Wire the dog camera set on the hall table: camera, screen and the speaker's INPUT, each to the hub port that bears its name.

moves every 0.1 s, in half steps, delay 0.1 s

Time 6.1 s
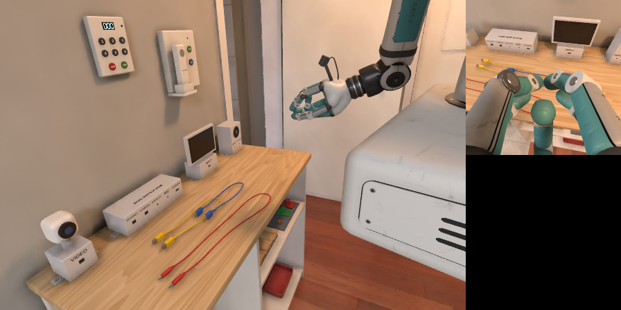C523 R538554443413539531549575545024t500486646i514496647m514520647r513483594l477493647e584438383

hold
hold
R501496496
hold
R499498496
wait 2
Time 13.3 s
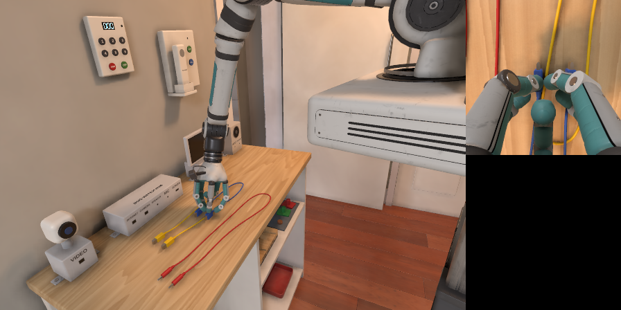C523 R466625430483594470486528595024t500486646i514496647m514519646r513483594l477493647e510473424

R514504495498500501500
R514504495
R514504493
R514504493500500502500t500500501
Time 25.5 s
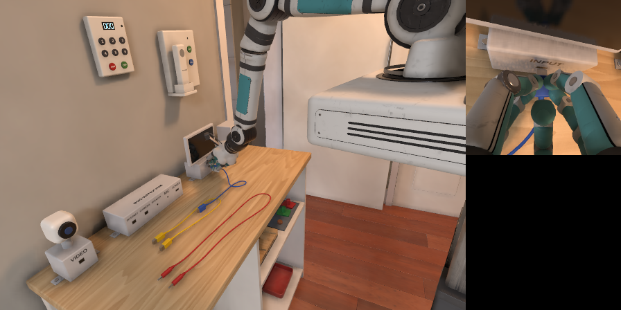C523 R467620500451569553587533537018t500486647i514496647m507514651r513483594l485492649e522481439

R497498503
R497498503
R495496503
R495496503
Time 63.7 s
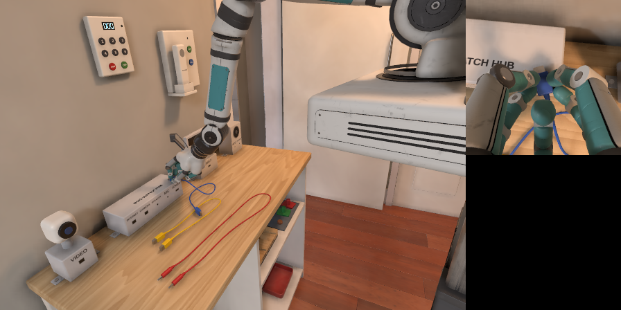C523 R437611460434570527575557533025t500480646i519494647m515513647r513483594l488490649e509472421

R504508499m501513501l491494500
Rm499517503l488496501
Rm498521505l487499503
Rm494520505l490504504
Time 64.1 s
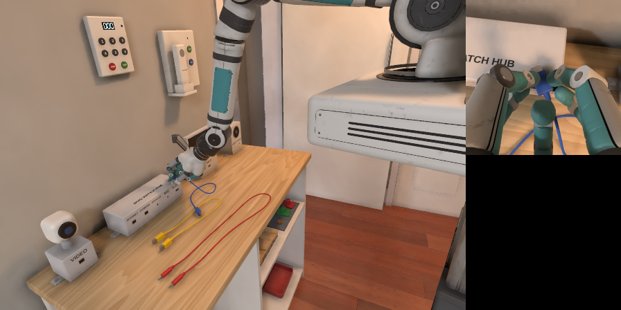C523 R436611460433569527573559534026t500480646i519494647m516515645r513483594l480484648e509473422

Rm492516504l501511502
R508510500
R506510500
R504506499m501501503l505504500
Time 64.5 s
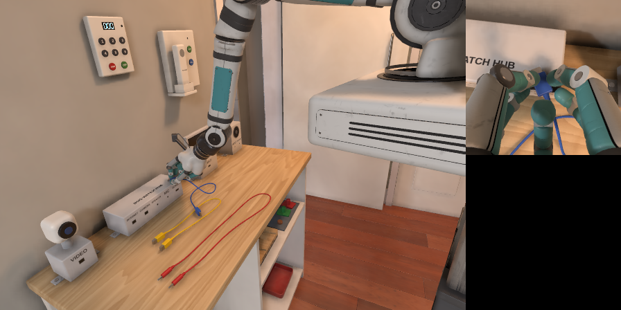C523 R436610460432568527573559534026t500480647i519494647m514517646r513483594l481488650e509473422

R504502499498498500500m501499503l505503500
R508502502500490500500m501498503l504501500
R511502505500484500500m501502503l501500500
R513504505498486500500m501506503l497499500
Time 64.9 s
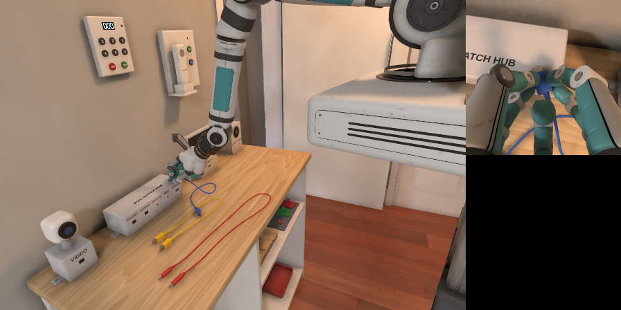C523 R437611460431569524572559538025t500480647i519494647m514513648r513483594l486489650e510473423

R511506505499490498500m501512502l496499500
R507506504499494498500m499517502
Rm495518500
Rm494520501
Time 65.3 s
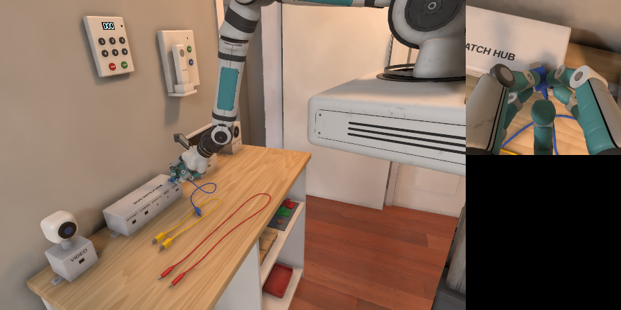C523 R438611461430569518569558543025t500480646i519494647m515512646r513483594l483489650e512473425

R506506500500500500500m496523503
R504504499m500522505
Rm504498502l499501500
Rt500501500m502487499l497505498
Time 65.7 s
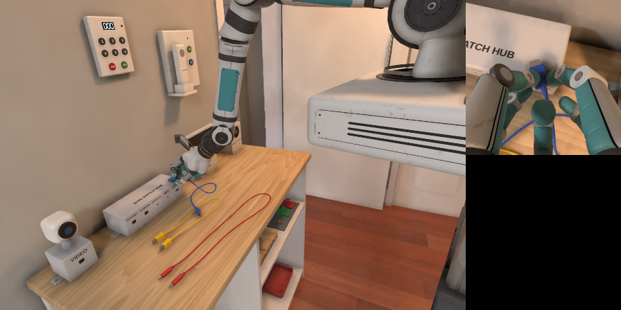C523 R438612461430569518569558543036t500479647i519494647m511535649r513483594l482489650e512474426

Rm500482497
Rt500502500l498504497
Rl500501498
hold
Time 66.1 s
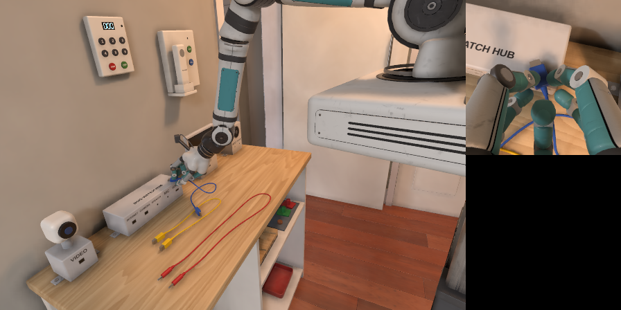C523 R438612461430569518569558543026t500480647i519494647m512518647r513483594l480494647e512474426

hold
Rm500499500
Rt500501499
Rt500500499
hold
Rt500500499
Rm500499500
Rt500501499
Rt500501500m494492499l510503499
Rt500502501m492488496l513505496
Rl514505495
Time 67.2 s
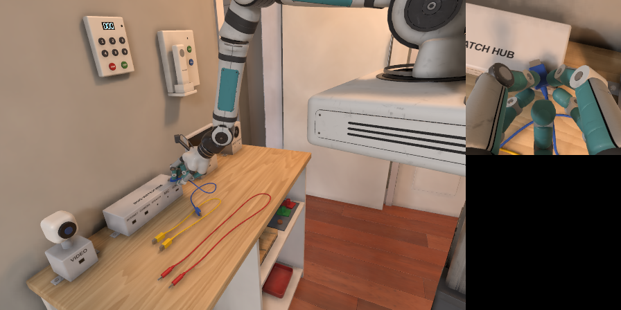C523 R439612461430569519569558543025t500479646i519494647m511516648r513483594l484495647e512474426

Rt500503501l516505492
Ri499501500l516504490
Rt500502499l517504489
Rt500501498i497501499l517505487
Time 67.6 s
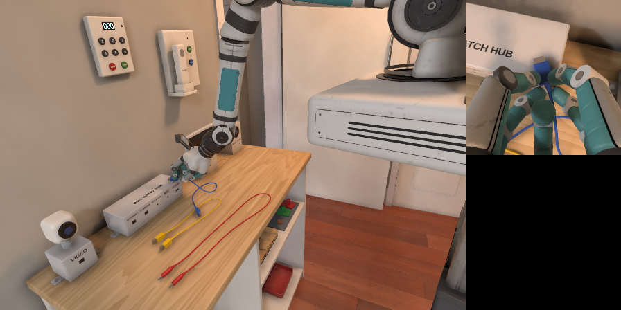C523 R439612461431569519569558542022t500481648i521494647m510514648r513483594l500500639e512474426

Rt500499497i495501499l509503494
Rt500498497i493502498
hold
Rt500499502i499501499l493498506
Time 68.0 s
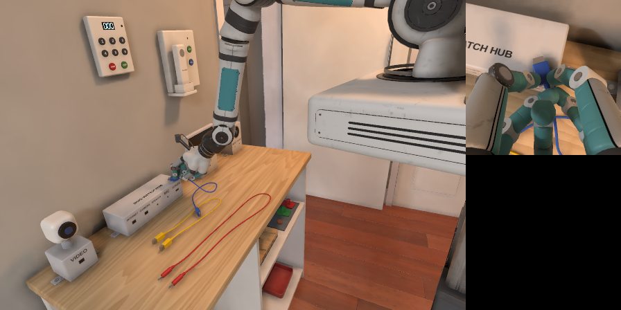C523 R439612462431569519570558542023t500480644i520493647m509514648r513483594l510503633e512474426

Ri499501498l492498506
Ri499501497l493498505
R499498496i499502497
R499494496l495499503
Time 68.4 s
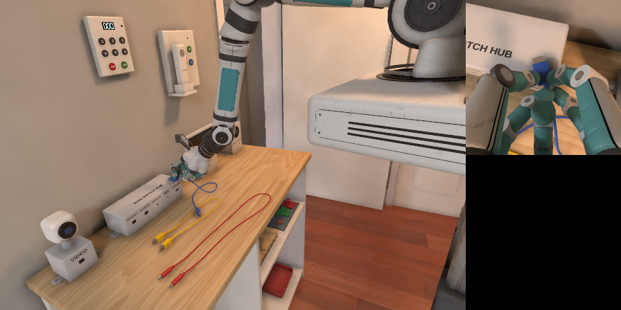C523 R439612462431569519570558542023t500480647i520493646m510514648r513483594l505501637e512474426

R499490496i498502499l493499504
R499488496i499500501l493499504
R499486498i500499502l499500501
Rl502500499
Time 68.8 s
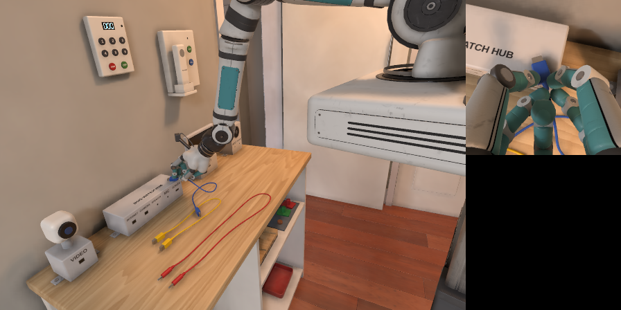C523 R439611461431570519570558542021t500480647i518495645m508511647r513483594l498500640e512473426

R500494498i501499501l504501498
hold
hold
hold
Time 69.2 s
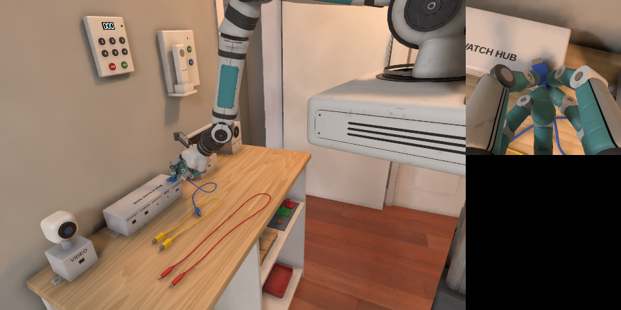C523 R438610461430569518569558543019t500480647i519494646m507508645r513483594l500499640e512472425

hold
hold
R501496502
hold
hold
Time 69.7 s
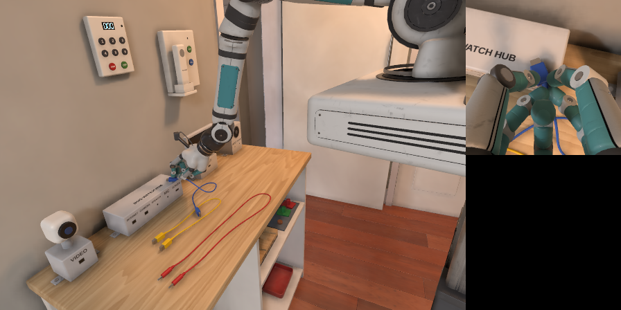C523 R438610461430569518569558543019t500480647i519494646m507508645r513483594l500499640e512472425

hold
Rt500506500i494502501m505509501l489497503
hold
Ri495502500m506509501l489497503
Ri497501499m505507501l487496504
Rl486496504
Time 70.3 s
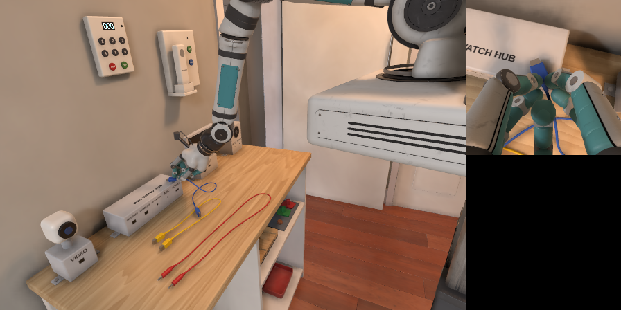C523 R438610461430569518569558543021t500485647i515495648m511515646r513483594l491497643e512472425

hold
Rl493498502
hold
hold
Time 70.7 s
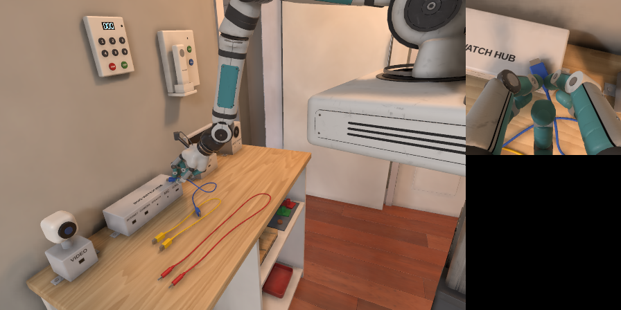C523 R438610461430569518569558543024t500486647i514496647m514519647r513483594l478493646e512472425

R495498503499484496500
R488496505498470491500
R490496508500466492500
R497496503501476494500
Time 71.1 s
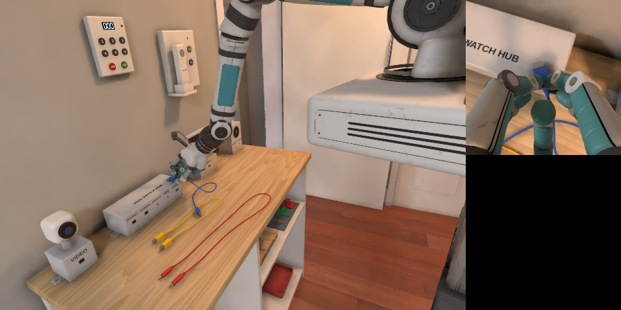C523 R437610461431572510566556550024t500485647i514496647m514520647r513483594l477493647e513472427

R502498499502490499500
hold
hold
R502498500
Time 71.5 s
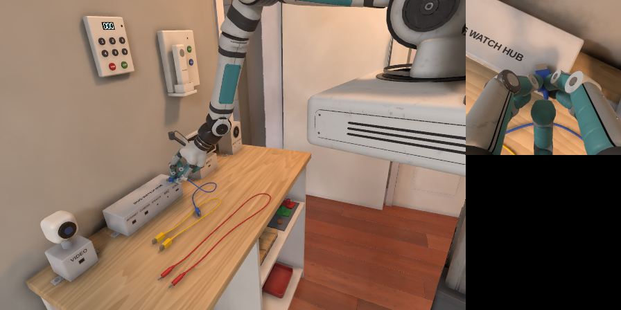C523 R436610462432573504561554558024t500485647i514496647m514520647r513483594l477493647e514473428

hold
R500498502498498508500
R497498503497498514500
R497498503499498514500
R497498503499498512500
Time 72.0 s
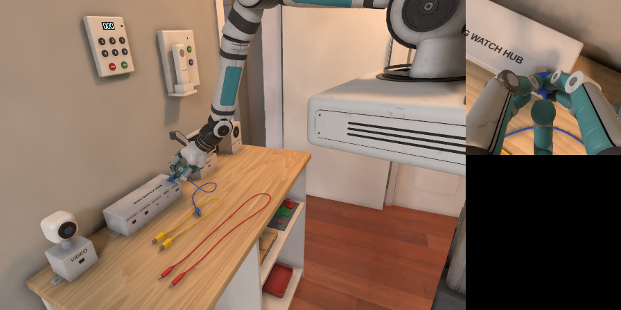C523 R435610462428569502557559558024t500485647i514496647m514520647r513483594l477493647e515476430

hold
R500500500
R500498498500500502500
R502498499
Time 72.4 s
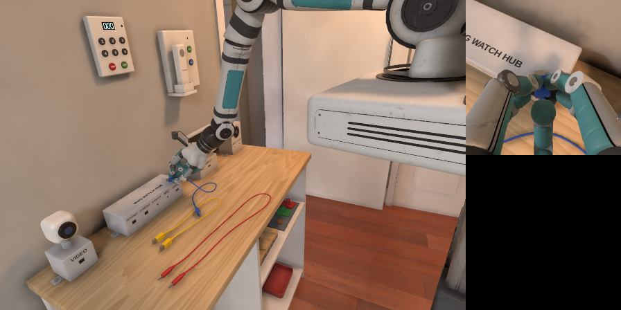C523 R434610463425566501554561558024t500485647i514496647m514520647r513483594l477493647e515477431

hold
hold
Rm494492500l510503500
hold
Rm494492500l510503500
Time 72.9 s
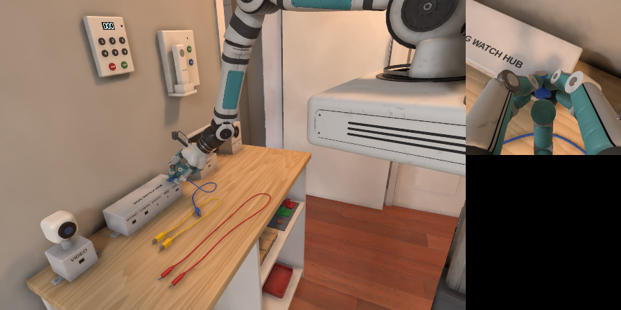C523 R434610462425566501554561558024t500485647i514496647m514519647r513483594l478493647e515477431

Rm493491499l512504498
hold
Rm493493499l512505497
Rm490491496l514507494
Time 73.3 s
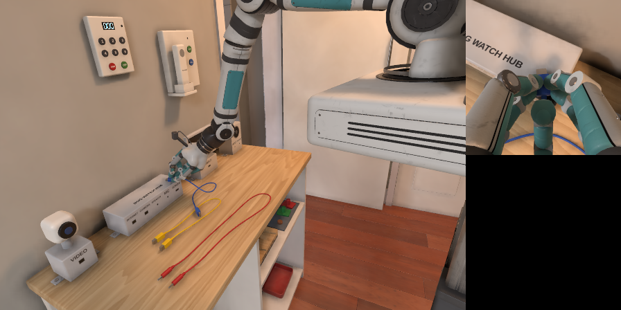C523 R434610462425566501554561558019t500486647i514496647m511513649r513483594l485494649e515477431

Rm489491495
Rl513508493
Rm488490494
hold
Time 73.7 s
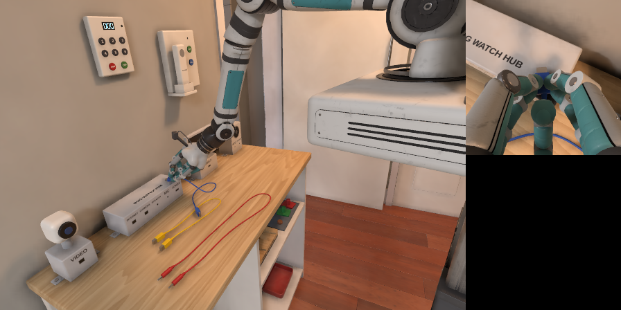C523 R434610462424566501554561558019t500486647i514496647m511512651r513483594l486493650e515477431

hold
R504496501500502500500
R507492504
R511492507500504500500
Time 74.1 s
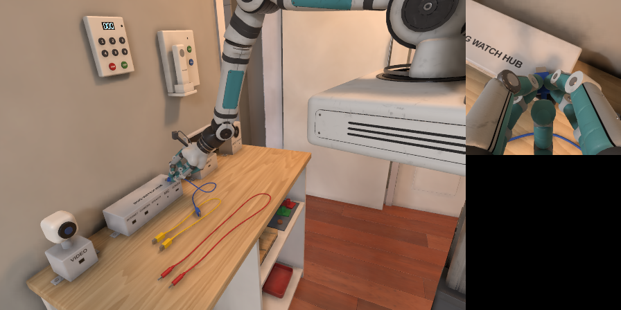C523 R434609463425566502555561557019t500486647i514496647m511512652r513483594l486493651e515476431

R514496510500506500500
R513500507500506500500
R511502505500504500500
R507500504
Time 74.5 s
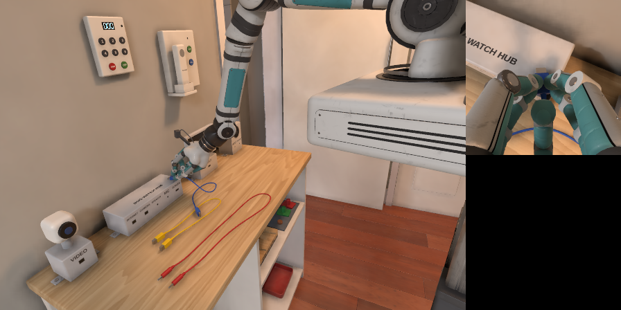C523 R436609464425566504557561555019t500486647i514496647m510513652r513483594l486493650e516476431

hold
hold
hold
R506500500
R510500501
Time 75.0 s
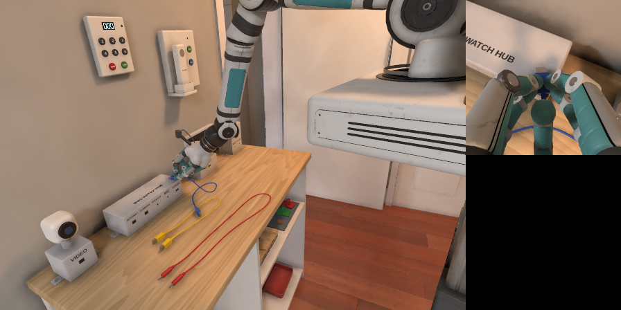C523 R437609465425566505557561555019t500486647i514496647m511512652r513483594l486493650e516476431

hold
R506498500
hold
hold
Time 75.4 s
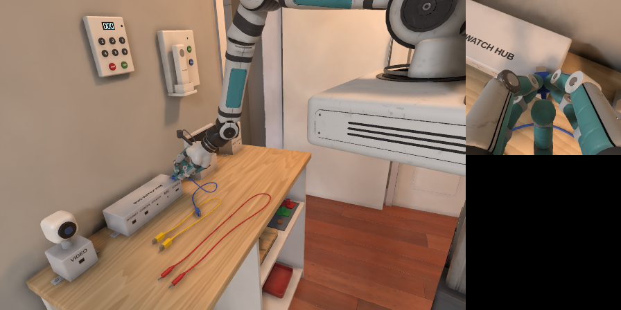C523 R438609465425566505557561555019t500486647i514496647m511512652r513483594l486493650e517476432

hold
Rt500494500i506498500m503510501l494499500
Rm502511501l490498501
Rm501512501
Rm504510500l493499500
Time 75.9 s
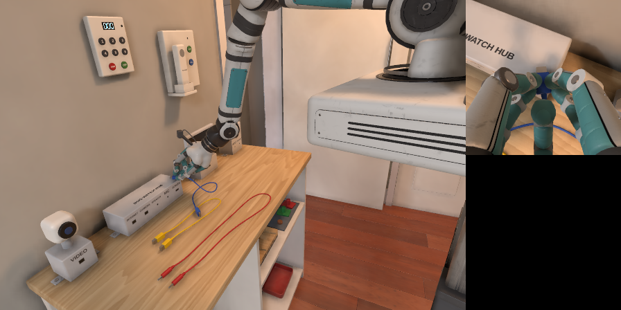C523 R438609465425566505557561555024t500482647i517495646m512517652r513483594l483493650e517476432

Rm506506499l499501498
Rm505501498l501501497
Rm501496497l501501497
Rm497493496
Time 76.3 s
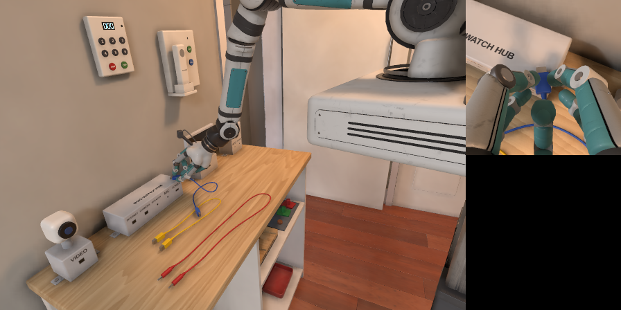C523 R438609465425566505557561555032t500480647i520494647m516525651r513483594l478492649e517476432

Rm497494496
hold
Rm499498499
hold
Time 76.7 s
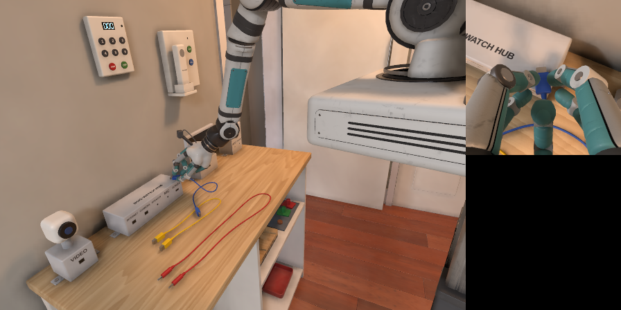C523 R438609465425566505557561555027t500480647i520494647m513518647r513483594l479493647e517476432

hold
R508502502500496500500
R512506503500494498500
R512508503500494498500
R508508502
R504504499498498500500
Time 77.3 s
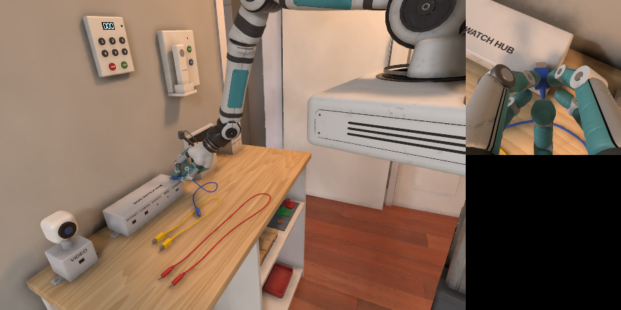C523 R440611465425567502556560557027t500480647i520494647m513518647r513483594l479493647e517477433

R502500499
hold
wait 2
Rm493491499l511504498
Rm492489497l514505496
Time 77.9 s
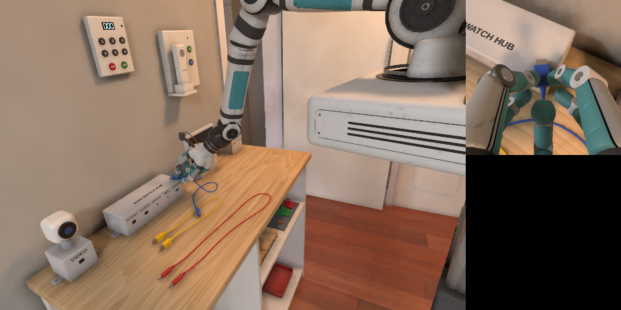C523 R440612465426567501555561557027t500480647i520494647m513518647r513483594l479493647e517478433

Rm491488496l514505496
Rm490487493l515505493
Rm490487492l515505492
Rm489486489l516506490
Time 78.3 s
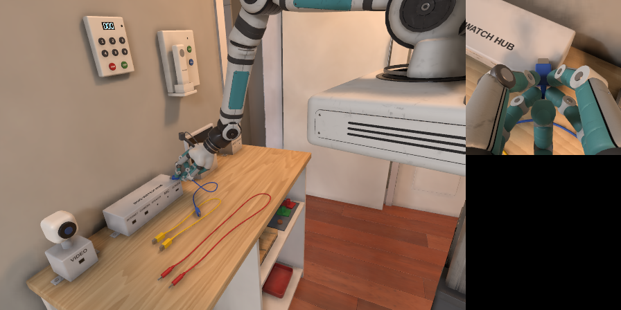C523 R440612465426567501555561557018t500480647i520494647m506508645r513483594l491497644e517478433

Ri499500500
Rt500502498
Rt500504497i498501499
Rt500505496i497501498
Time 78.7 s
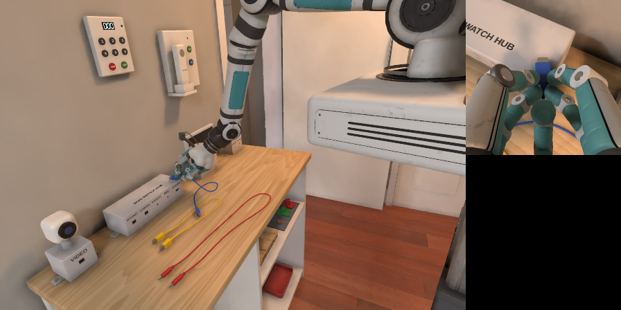C523 R440612465426567501555561557018t500479647i520493647m507505645r513483594l493496644e517478433

Rt500505497i496502498m488488489
hold
hold
R502494500
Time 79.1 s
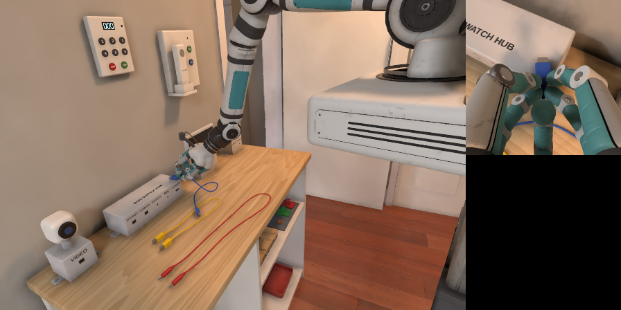C523 R440612465426567501555561557015t500483644i519494646m506506645r513483594l493496644e517478433

R502490500
R504488501
R504488499t500496503i501500501
Ri502499501
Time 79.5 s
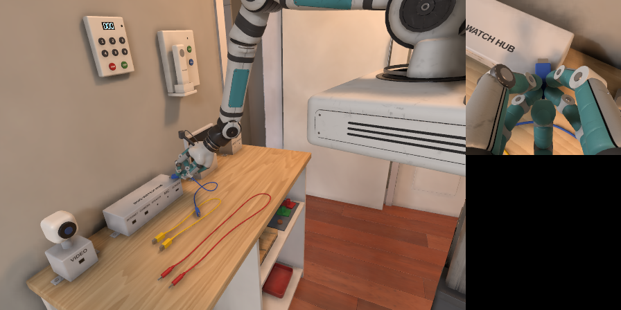C523 R440610465426567501555561557015t500483644i518494646m506506645r513483594l493496644e518476433

R502496500i503499501
Rt500497502
hold
Rt500500501i500501499
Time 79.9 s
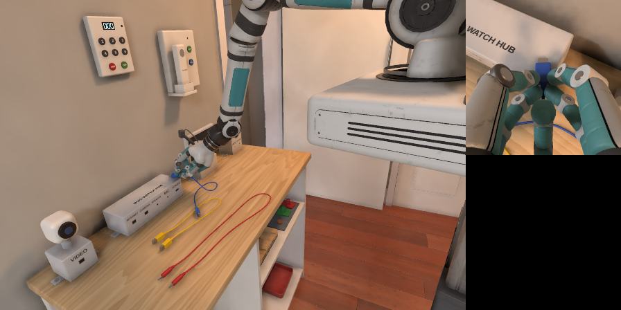C523 R440610465426567501555561557018t500479647i521493647m507505645r513483594l493495644e518476433

hold
R505498497
R521498489
R540496479
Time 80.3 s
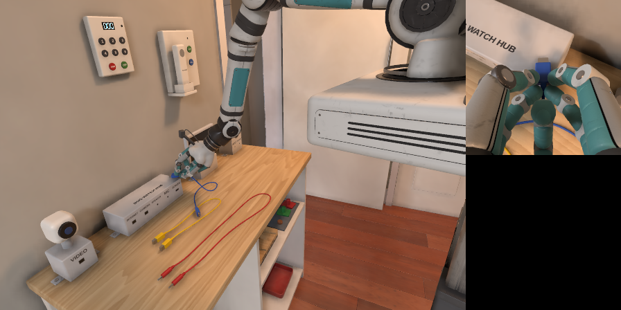C523 R441610465426567501555561557018t500479648i521494646m507505645r513483594l493495644e518476433

R552496472
R556498475
R552506505500508502500
R550512539499518504500
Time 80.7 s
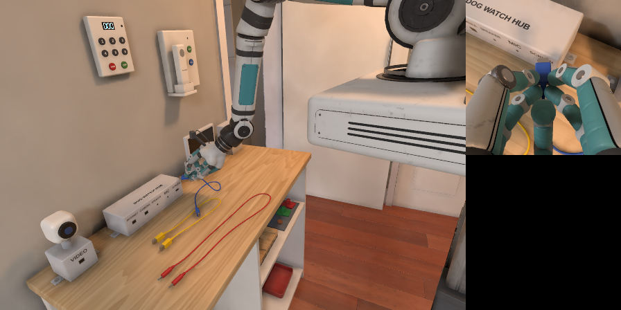C523 R453610461425566503556561556018t500479648i521494646m507505645r513483594l493495644e522472435

R556518566499528506500
R562520582498534508500
R566524589498536508500
R564522588498536508500
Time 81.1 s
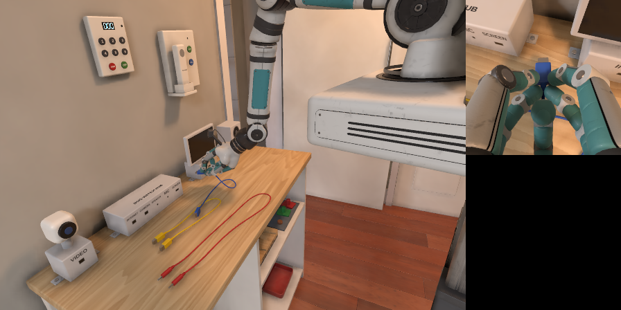C523 R464614476425563518564564542018t500479648i521494646m507505645r513483594l493495644e527476441

R557520578499532506500
R547516566499528504500
R531514547499520504500
R515514531500512502500
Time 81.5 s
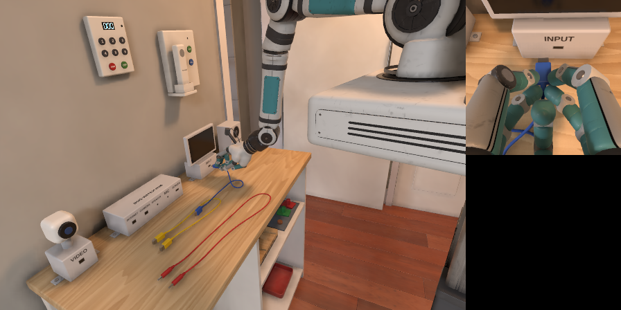C523 R476619493428561533569568526018t500479648i521494646m507505645r513483594l493495644e534482447

R497514520
R489516512
R491512504
R496504501
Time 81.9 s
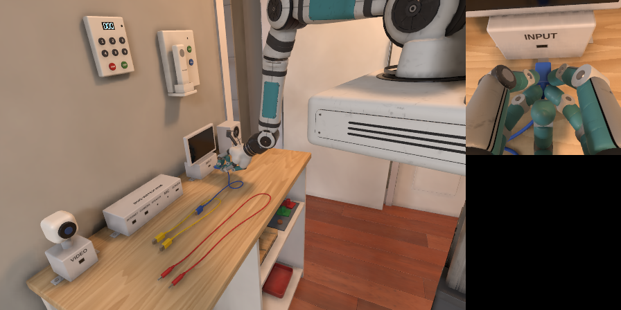C523 R475622497429560536569568524018t500479648i521494646m507505645r513483594l493495644e535487449

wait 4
R500498498
hold
R500498498
hold
hold
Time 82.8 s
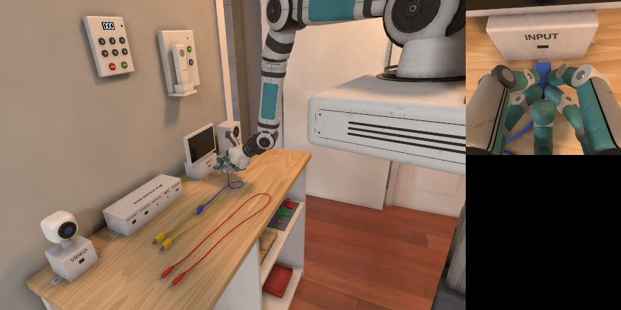C523 R474623497429560536569568524018t500479648i521494646m507505645r513483594l493495644e534488448

R495496503501502502500
R488496505501502504500
R486496505
R490496506500500502500
R495498503
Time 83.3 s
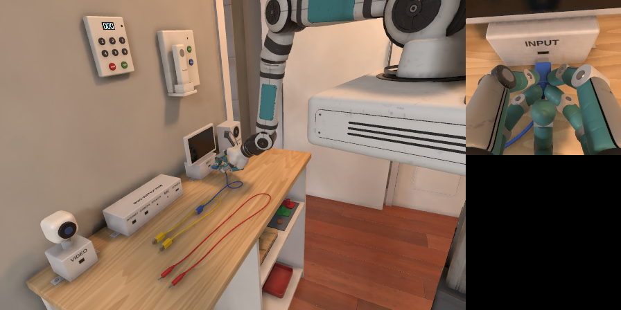C523 R472622498428559537568569523018t500479648i521494646m507505645r513483594l493495644e533489448

hold
hold
hold
R500498502
R497498503
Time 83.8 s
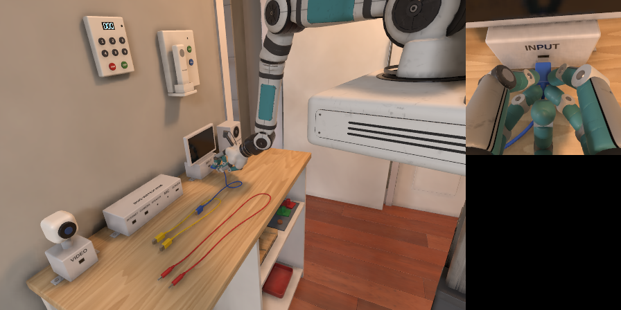C523 R471623499428559537568570523018t500479648i521494646m507505645r513483594l493495644e533489448

R495498503
R496498501
hold
hold
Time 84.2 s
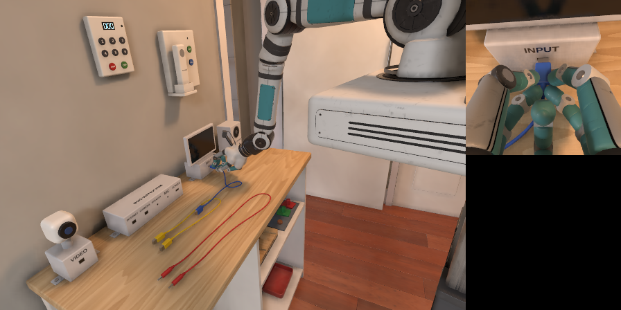C523 R470623499428559537568569523018t500479648i521494646m506505645r513483594l493495644e533489448

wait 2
R496496501
R491494502
R491492504t500501498i498500500
R490492506t500502496
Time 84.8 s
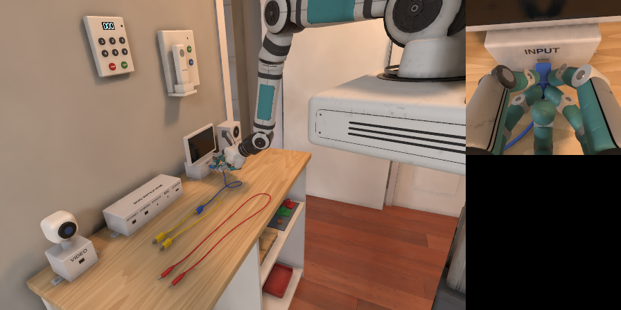C523 R470622499428559537568569523018t500479648i521494646m506506645r513483594l493496644e533489448

R488494507t500501498
R486492507t500499500l515506490
R483492508t500499502m490486489l515505490
R483492508
